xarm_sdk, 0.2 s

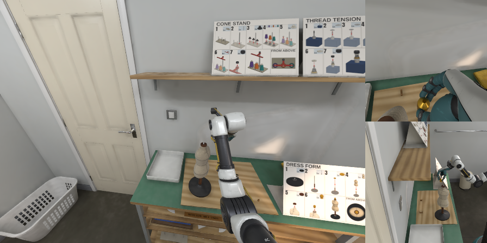R 609 -307 394, 27 31 -91, 64 -76 -7, 19, tips 15 30 124, 24 64 125, 6 64 125, -10 42 56, -22 41 51. Base. Camera 83 -19 789, 88 -15 -44, -17 -99 0
arm.set_servo_cartesian([608.8, -307.2, 394.1, -175.9, -24.0, 38.3])
arm.set_gripper_position(168)
arm.move_thumb(15.3, 30.3, 124.0)
arm.move_index(23.8, 63.9, 124.9)
arm.move_middle(6.5, 64.5, 124.8)
arm.move_ring(-10.0, 41.9, 56.2)
arm.move_little(-21.7, 41.3, 50.8)
base.move(0.0, 0.0, 0.0)

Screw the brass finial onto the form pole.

arm.set_servo_cartesian([614.1, -263.6, 421.4, -177.7, -25.8, 50.1])
arm.set_gripper_position(37)
arm.move_thumb(16.4, 39.4, 121.2)
arm.move_index(22.7, 60.6, 123.9)
arm.move_middle(6.3, 59.0, 122.9)
arm.move_ring(-10.5, 41.4, 56.9)
arm.move_little(-21.3, 41.3, 50.7)
base.move(-0.1, -0.1, 0.0)
